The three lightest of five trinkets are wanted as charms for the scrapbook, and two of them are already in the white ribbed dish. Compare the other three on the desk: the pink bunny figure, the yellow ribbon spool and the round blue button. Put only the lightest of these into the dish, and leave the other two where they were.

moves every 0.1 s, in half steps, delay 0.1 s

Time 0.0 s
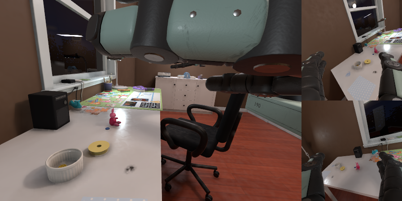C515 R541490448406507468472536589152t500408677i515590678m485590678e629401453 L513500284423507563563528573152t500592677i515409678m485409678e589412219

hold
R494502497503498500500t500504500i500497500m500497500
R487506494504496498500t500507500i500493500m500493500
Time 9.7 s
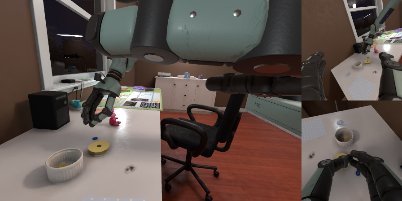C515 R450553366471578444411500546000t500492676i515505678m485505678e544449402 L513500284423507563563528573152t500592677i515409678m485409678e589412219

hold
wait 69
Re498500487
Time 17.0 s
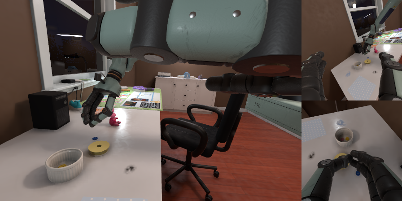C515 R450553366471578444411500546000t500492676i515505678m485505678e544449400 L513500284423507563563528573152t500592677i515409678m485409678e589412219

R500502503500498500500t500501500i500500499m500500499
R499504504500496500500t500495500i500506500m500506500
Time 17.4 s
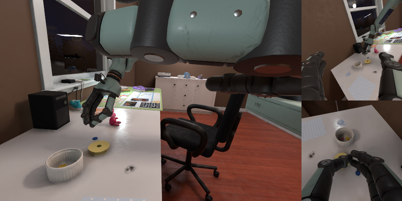C515 R450553367473578444410500544000t500489676i515508677m485508677e543452399 L513500284423507563563528573152t500592677i515409678m485409678e589412219

R493524532503482500500i500514501m500514501
R492528536503478500500t500494500
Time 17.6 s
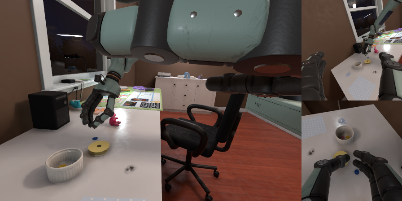C515 R450555370476579443408500538018t500479677i515519678m485519678e542457401 L513500284423507563563528573152t500592677i515409678m485409678e589412219

R492530539504476498500i500503500m500503500
R493526534504480498500
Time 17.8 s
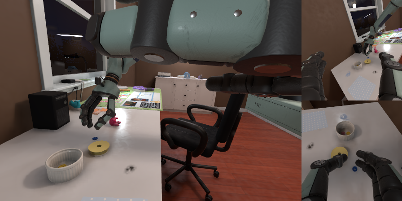C515 R449559375483580442404500528026t500475677i515524678m485524678e541467403 L513500284423507563563528573152t500592677i515409678m485409678e589412219

R494522527503484500500
R496518523500486500500
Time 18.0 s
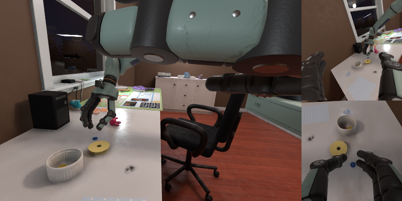C515 R448561377486580442403500524026t500475677i515524678m485524678e540475404 L513500284423507563563528573152t500592677i515409678m485409678e589412219

R495514517500490500500
R495510512500492500500e512596511
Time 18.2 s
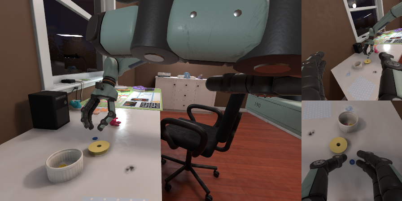C515 R448563380489581442402500518026t500475677i515524678m485524678e540485406 L513500284423507563563528573152t500592677i515409678m485409678e589412219

R500504506e511596512
R504504501500498500500e507562507
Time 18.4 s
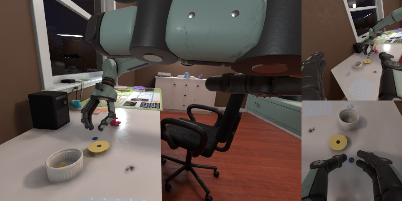C515 R448564380490581442401500516026t500475677i515524678m485524678e541495407 L513500284423507563563528573152t500592677i515409678m485409678e589412219

Re503522503
R501502501500500500500
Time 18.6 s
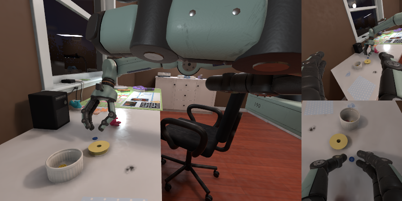C515 R448564380490581442401500516026t500475677i515524678m485524678e542498407 L513500285423507563563528573152t500592677i515409678m485409678e589412219

hold
R501500499
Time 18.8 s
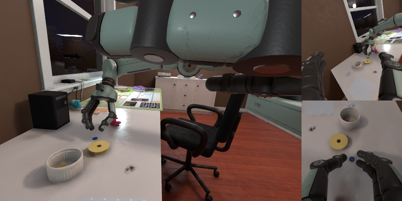C515 R448564381491581442401500516026t500475677i515524678m485524678e542498407 L513500284423507563563528573152t500592677i515409678m485409678e589412219

R503502494
R505506491
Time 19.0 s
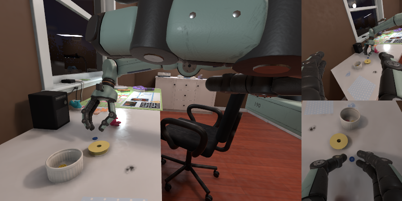C515 R448564380491581442401500516026t500475677i515524678m485524678e543501407 L513500284423507563563528573152t500592677i515409678m485409678e589412219

R505506494
hold
